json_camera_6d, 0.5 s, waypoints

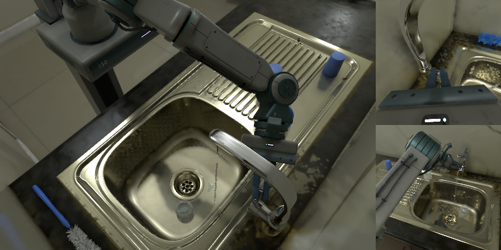R 154 146 563, -15 99 -1, -98 -15 15, 10. Camera 1516, -7 -55 -83
{"arm": {"position": [0.154, 0.146, 0.563], "rotation": [-0.152, -0.029, -0.988, -0.976, -0.151, 0.154], "gripper": 0.010}}

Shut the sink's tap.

{"arm": {"position": [0.144, 0.156, 0.556], "rotation": [-0.281, -0.055, -0.958, -0.949, -0.136, 0.286], "gripper": 0.007}}
